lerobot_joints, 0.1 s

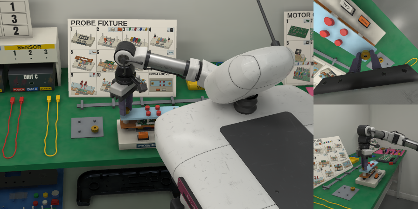R joints 39 101 -77 100 -77 101 -153, 725 100 112, 0 -1 -100, -58 81 0, 26. Torso joints 506. Camera -642 568 1205, 74 -32 -60, -37 -93 3
{"j1.pos": 39.2, "j2.pos": 100.6, "j3.pos": -77.0, "j4.pos": 99.7, "j5.pos": -77.2, "j6.pos": 101.2, "j7.pos": -152.6, "grip.pos": 24, "t1.pos": 505.6}

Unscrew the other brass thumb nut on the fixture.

{"j1.pos": 39.0, "j2.pos": 99.9, "j3.pos": -76.3, "j4.pos": 99.7, "j5.pos": -77.8, "j6.pos": 102.0, "j7.pos": -152.5, "grip.pos": 38, "t1.pos": 504.7}
